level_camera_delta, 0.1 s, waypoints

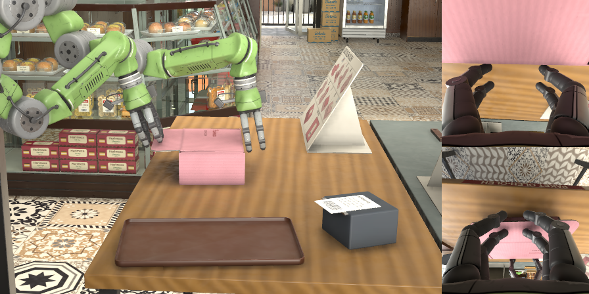R -178 475 1802, 34 94 0, -1 0 100, 26, tips 19 -21 147, 18 21 146, -18 20 146, -18 -21 146. L 94 494 1839, 17 99 0, 0 0 100, 79, tips 18 47 146, 18 -48 147, -18 -48 146, -18 47 147. Base. Camera 571, 0 27 96, 100 0 0

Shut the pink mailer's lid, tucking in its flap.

R501515500500499483501t500500500i500500500r500500500 L497500502500500500501t500500500i500499500m500499500r500501500 B500500500
